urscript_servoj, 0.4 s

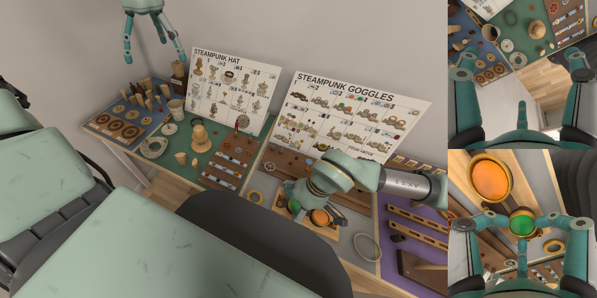R joints 78 32 -98 129 -140 103 128, 350 -105 843, 0 0 -100, -48 88 0, 45, tips 0 -32 133, 26 15 132, -26 15 132. L joints -20 142 13 87 -70 96 -111, 451 419 1183, 0 0 -100, 0 -100 0, 142, tips 0 82 147, 71 -41 147, -71 -41 147. Torso joints 360. Base. Head 26 53. Camera 92 34 1385, 53 27 -80, 45 -90 0
servoj([1.3635, 0.5540, -1.7124, 2.2508, -2.4355, 1.8012, 2.2337]) # right
rq_move(174) # right
set_thumb([0.000, -0.032, 0.133]) # right
set_index([0.026, 0.015, 0.132]) # right
set_middle([-0.026, 0.015, 0.132]) # right
servoj([-0.3523, 2.4748, 0.2186, 1.5160, -1.2148, 1.6748, -1.9387]) # left
rq_move(0) # left
set_thumb([0.000, 0.082, 0.147]) # left
set_index([0.071, -0.041, 0.147]) # left
set_middle([-0.071, -0.041, 0.147]) # left
set_torso([0.360])
set_base([0.000, 0.000, 0.0000])
set_head([0.4623, 0.9303])

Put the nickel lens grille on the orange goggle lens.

servoj([1.4052, 0.5266, -1.6940, 2.2236, -2.3822, 1.8102, 2.1711]) # right
rq_move(170) # right
set_index([0.028, 0.016, 0.132]) # right
set_base([0.000, 0.000, 0.0003])
